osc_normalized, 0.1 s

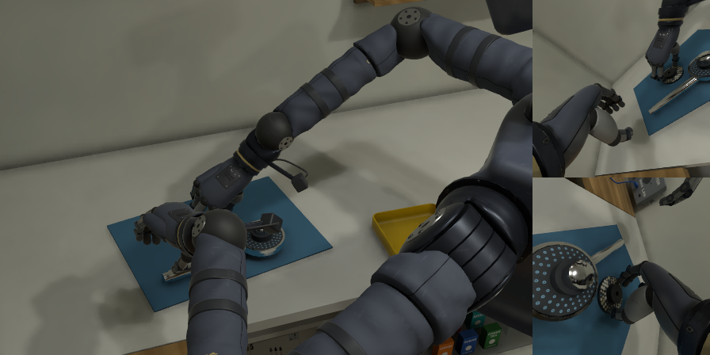R 609 45 29, 39 1 -92, 12 99 6, 49, tips 15 14 124, 23 79 125, 7 79 125, -10 40 66, -21 39 59. L 520 241 141, 37 1 -93, -84 43 -33, 44, tips 15 -17 124, 21 -76 125, 4 -76 125, -13 -77 122, -28 -78 110. Base. Camera -128 863 926, 48 -65 -58, -80 -60 0

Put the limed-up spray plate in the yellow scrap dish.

[0.000, 0.000, 0.000, 0.000, 0.000, 0.000, -0.02, 0.000, 0.000, 0.000, 0.000, 0.000, 0.000, 0.000, 0.000, 0.000, 0.000, 0.000, 0.000, 0.000, 0.000, 0.000, 0.000, 0.000, 0.000, 0.000, 0.000, 0.000, 0.08, 0.000, 0.000, 0.000, 0.000, 0.000, 0.000, 0.000, 0.000, 0.000, 0.000, 0.000, 0.000, 0.000, 0.000, 0.000, 0.000, 0.000, 0.000]
